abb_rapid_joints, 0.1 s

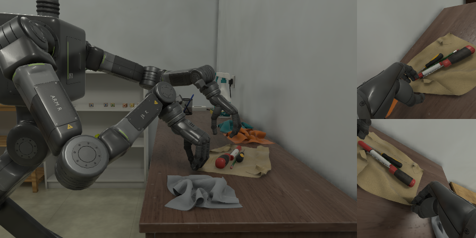R joints 34 25 -45 115 7 -101 68, 464 -136 824, 2 5 -100, 93 -36 0, 0, tips 15 37 125, 20 52 126, 4 49 126, -13 47 122, -27 49 109. L joints 71 26 -71 83 54 -67 34, 584 70 869, -8 -1 -100, -93 37 7, 45, tips 15 -17 125, 20 -76 126, 4 -76 125, -13 -77 122, -28 -79 109. Torso joints 276. Base. Camera 371 -942 1108, 5 98 -18, 100 -4 1
T_ROB_R: MoveAbsJ [34.0,25.2,-45.1,115.3,7.0,-101.1,67.8], vmax, fine, tool0;
T_ROB_R: g_MoveTo 0.0;
T_ROB_R: Set_thumb [15.4,37.1,125.0];
T_ROB_R: Set_index [20.0,51.6,126.0];
T_ROB_R: Set_middle [4.2,48.7,126.2];
T_ROB_R: Set_ring [-12.6,46.6,121.8];
T_ROB_R: Set_little [-27.2,49.2,109.4];
T_ROB_L: MoveAbsJ [71.2,26.5,-71.2,83.1,53.8,-66.6,34.0], vmax, fine, tool0;
T_ROB_L: g_MoveTo 44.5;
T_ROB_L: Set_thumb [14.7,-16.8,124.6];
T_ROB_L: Set_index [20.5,-76.2,125.5];
T_ROB_L: Set_middle [4.2,-76.4,125.4];
T_ROB_L: Set_ring [-12.8,-77.1,121.7];
T_ROB_L: Set_little [-27.8,-78.8,108.9];
Set_torso [275.7];
Set_base [0.0,0.0,0.0];

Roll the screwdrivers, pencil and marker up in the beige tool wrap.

T_ROB_R: g_MoveTo 0.5;
T_ROB_R: Set_thumb [17.3,60.4,115.4];
T_ROB_R: Set_index [19.4,36.9,120.2];
T_ROB_R: Set_middle [4.9,41.6,122.5];
T_ROB_R: Set_ring [-12.6,47.3,121.8];
T_ROB_R: Set_little [-28.0,49.4,109.3];
T_ROB_L: MoveAbsJ [71.1,26.5,-71.4,83.4,53.2,-66.3,34.0], vmax, fine, tool0;
T_ROB_L: g_MoveTo 31.6;
T_ROB_L: Set_thumb [14.7,-25.8,124.6];
T_ROB_L: Set_index [21.5,-67.2,125.5];
T_ROB_L: Set_middle [4.2,-67.9,125.5];
T_ROB_L: Set_ring [-12.8,-68.6,121.7];
T_ROB_L: Set_little [-27.8,-69.3,108.9];
Set_base [0.1,-0.1,0.0];
